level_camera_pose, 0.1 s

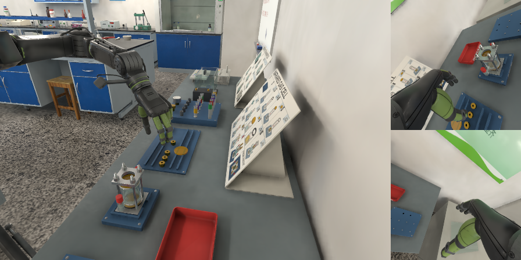R -298 43 42, 0 100 0, 90 0 -44, 96, tips 15 -12 123, 21 106 124, 4 106 125, -13 107 122, -28 104 102. L -111 333 577, 10 99 0, -68 7 73, 71, tips 15 -3 124, 24 -89 125, 6 -89 125, -10 -40 66, -21 -40 59. Base. Camera 467, 1 48 88, 100 -1 0
R426511261500600500590500456096t500500500i500500500m500500500r500500500l500500500 L472583394510599500432507573071t500500500i500500500m500500500r500500500l500500500 B500500500

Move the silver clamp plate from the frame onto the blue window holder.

L470575386506600502416504554070t500499500i500501500l501501501
